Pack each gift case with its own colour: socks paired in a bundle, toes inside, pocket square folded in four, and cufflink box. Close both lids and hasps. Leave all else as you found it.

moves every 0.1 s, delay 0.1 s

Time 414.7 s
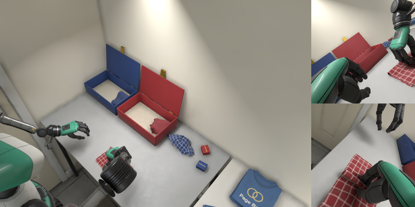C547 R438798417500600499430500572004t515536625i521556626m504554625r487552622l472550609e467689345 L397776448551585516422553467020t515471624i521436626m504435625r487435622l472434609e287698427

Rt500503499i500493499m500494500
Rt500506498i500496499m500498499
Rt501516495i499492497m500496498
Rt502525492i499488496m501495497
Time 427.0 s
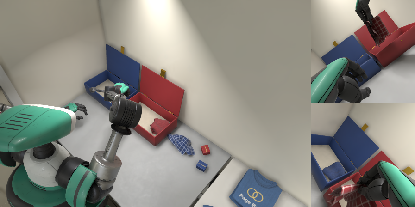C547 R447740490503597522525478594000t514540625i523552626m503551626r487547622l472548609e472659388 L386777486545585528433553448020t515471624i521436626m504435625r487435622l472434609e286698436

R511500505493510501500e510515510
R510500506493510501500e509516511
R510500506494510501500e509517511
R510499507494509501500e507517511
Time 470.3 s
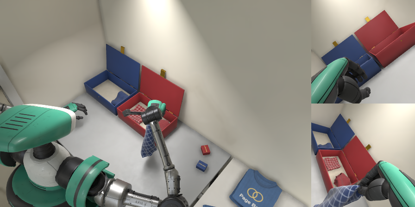C547 R494711429502598520511480597000t513541625i517552626m504548626r488547622l473549609e513706323 L386777486545585528433553448020t515471624i521436626m504435625r487435622l472434609e286698436

R479501513500496500500
R480500514500496500500
R480500514500497501500
R481500513500497500500
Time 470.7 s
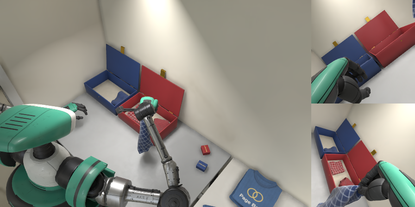C547 R485711434501598520505480598000t513541625i517552626m504548626r488547622l473549609e515704330 L386777486545585528433553448020t515471624i521436626m504435625r487435622l472434609e286698436

R482500513500497500500
R482500513501497500500
R483500513501497500500e500494517
R483500513500497500500e499493517
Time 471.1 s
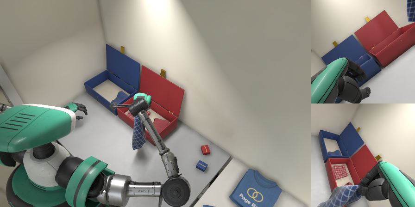C547 R478711440500598520502480598000t513541625i517552626m504548626r488547622l473549609e516703338 L386777486545585528433553448020t515471624i521436626m504435625r487435622l472434609e286698436

R484499512500498500500
R485500512500498500500
R487499511
R489499510501498500500
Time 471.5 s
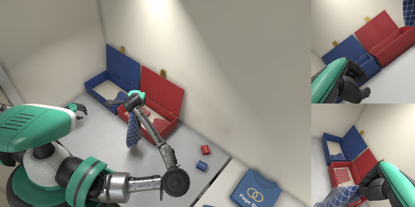C547 R471711445500598520498480598000t513541625i517552626m504548626r488547622l473549609e516700345 L386777486545585528433553448020t515471624i521436626m504435625r487435622l472434609e286698436

R490500509
R491500508500499500500
R494500505
hold
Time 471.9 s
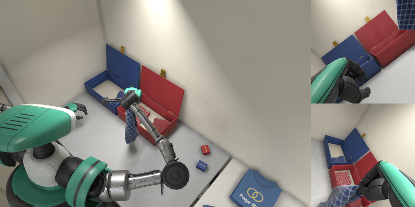C547 R467711449499598521496479598000t513541625i517552626m504548626r488547622l473549609e516699351 L386776486545585528433553448020t515471624i521436626m504435625r487435622l472434609e286698436

hold
hold
hold
hold
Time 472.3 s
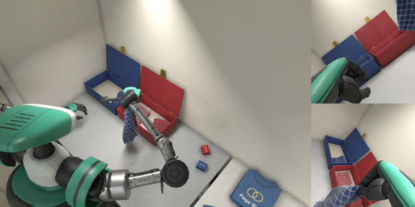C547 R467711450499598520496480598000t513541625i517552626m504548626r488547622l473549609e516699352 L386777486545585528433553448020t515471624i521436626m504435625r487435622l472434609e286698436

hold
hold
hold
hold
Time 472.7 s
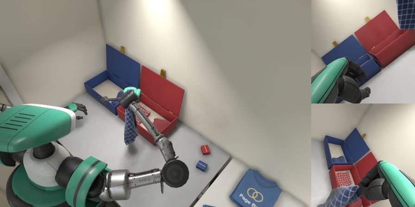C547 R467711450499598520496480598000t513541625i517552626m504548626r488547622l473549609e516699352 L386777486545585528433553448020t515471624i521436626m504435625r487435622l472434609e286698436

hold
hold
hold
hold
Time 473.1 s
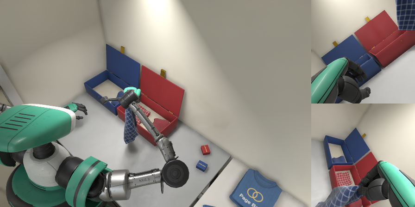C547 R467711450499598520496480598000t513541625i517552626m504548626r488547622l473549609e516699352 L386777486545585528433553448020t515471624i521436626m504435625r487435622l472434609e286698436

hold
hold
hold
hold
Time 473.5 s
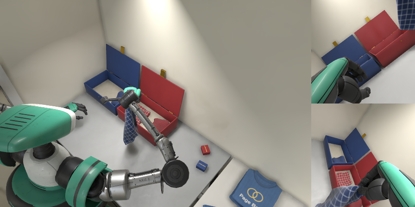C547 R467711450499598520496480598000t513541625i517552626m504548626r488547622l473549609e516699352 L386777486545585528433553448020t515471624i521436626m504435625r487435622l472434609e286698436

hold
hold
hold
hold
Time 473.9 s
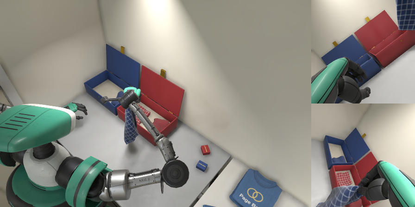C547 R467711450499598520496480598000t513541625i517552626m504548626r488547622l473549609e516699352 L386777486545585528433553448020t515471624i521436626m504435625r487435622l472434609e286698436

hold
hold
B499500499
B490501490
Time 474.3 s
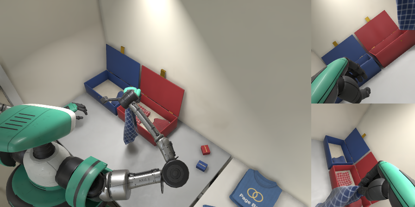C547 R467711450499598520496480598000t513541625i517552626m504548626r488547622l473549609e516699352 L386777486545585528433553448020t515471624i521436626m504435625r487435622l472434609e286698436

B476502476
B460504460
B448505448
B441507441
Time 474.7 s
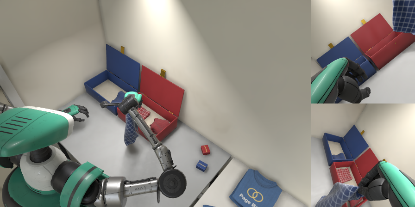C547 R468712439500598520502480598000t513541625i517552626m504548626r488547622l473549609e510699337 L390777480547585525430553452020t515471624i521436626m504435625r487435622l472434609e286698435

B441507440
B447507445
B457505455
B471503470
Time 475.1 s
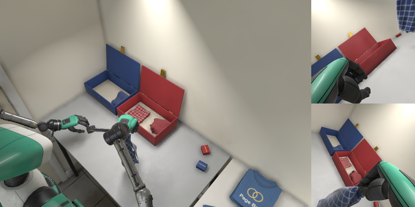C547 R465711404504598520518479596000t513541625i517552626m504548626r488547622l473549609e492699298 L395776457550584518423553464020t515471624i521436626m504435625r487435622l472434609e286698432

B486501487
hold
hold
hold
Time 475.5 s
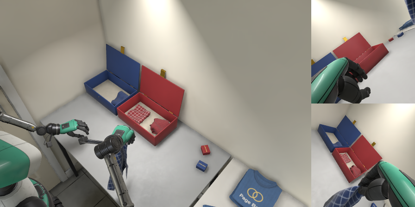C547 R463711394505598520523479595000t513541625i517552626m504548626r488547622l473549609e484699287 L396776450551584515422553468020t515471624i521436626m504435625r487435622l472434609e286698431

hold
hold
hold
hold
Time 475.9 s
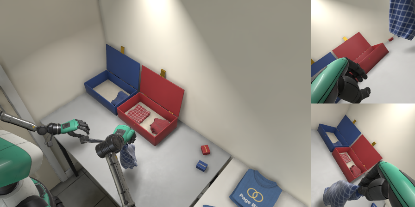C547 R464711394505598520523480595000t513541625i517552626m504548626r488547622l473549609e484699287 L396776451551585515422553468020t515471624i521436626m504435625r487435622l472434609e286698431

R501501501
hold
hold
hold
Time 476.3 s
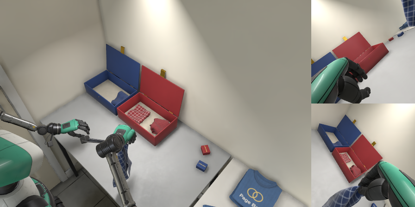C547 R464712395505598520523480595000t513541625i517552626m504548626r488547622l473549609e485699287 L396777451551585515422553468020t515471624i521436626m504435625r487435622l472434609e286698431

hold
hold
hold
hold
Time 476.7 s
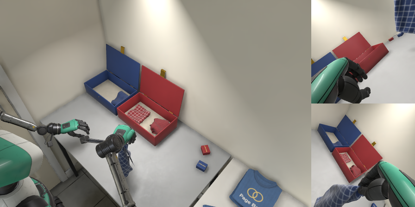C547 R464712395505598520523480595000t513541625i517552626m504548626r488547622l473549609e485699287 L396777451551585515422553468020t515471624i521436626m504435625r487435622l472434609e286698431

hold
hold
hold
hold
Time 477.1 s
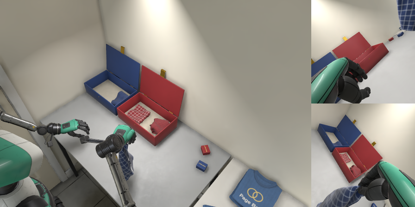C547 R464712395505598520523480595000t513541625i517552626m504548626r488547622l473549609e485699287 L396777451551585515422553468020t515471624i521436626m504435625r487435622l472434609e286698431

hold
hold
hold
hold
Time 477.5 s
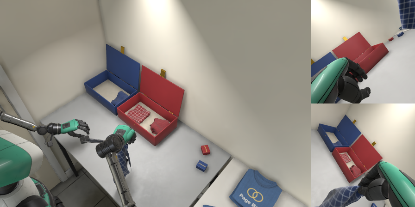C547 R464712395505598520523480595000t513541625i517552626m504548626r488547622l473549609e485699287 L396777451551585515422553468020t515471624i521436626m504435625r487435622l472434609e286698431

hold
hold
hold
hold
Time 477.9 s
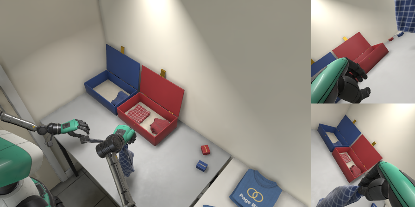C547 R464712395505598520523480595000t513541625i517552626m504548626r488547622l473549609e485699287 L396777451551585515422553468020t515471624i521436626m504435625r487435622l472434609e286698431

hold
hold
hold
hold
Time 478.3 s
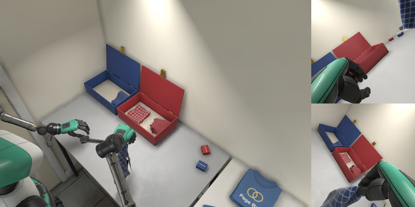C547 R464712395505598520523480595000t513541625i517552626m504548626r488547622l473549609e485699287 L396777451551585515422553468020t515471624i521436626m504435625r487435622l472434609e286698431

hold
hold
hold
hold
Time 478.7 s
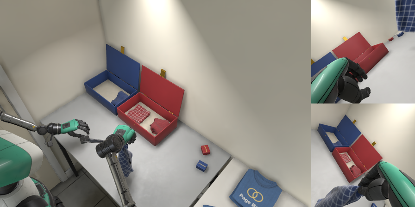C547 R464712395505598520523480595000t513541625i517552626m504548626r488547622l473549609e485699287 L396777451551585515422553468020t515471624i521436626m504435625r487435622l472434609e286698431

hold
hold
hold
hold
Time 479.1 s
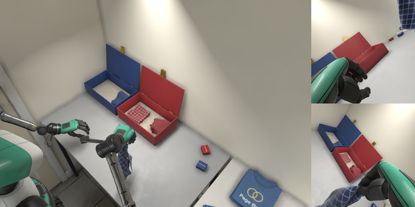C547 R464712395505598520523480595000t513541625i517552626m504548626r488547622l473549609e485699287 L396777451551585515422553468020t515471624i521436626m504435625r487435622l472434609e286698431

hold
hold
hold
hold
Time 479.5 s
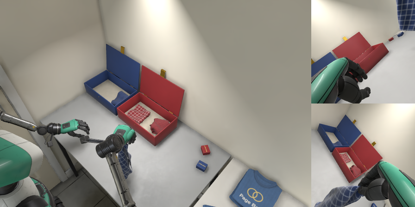C547 R464712395505598520523480595000t513541625i517552626m504548626r488547622l473549609e485699287 L396777451551585515422553468020t515471624i521436626m504435625r487435622l472434609e286698431

hold
hold
hold
hold
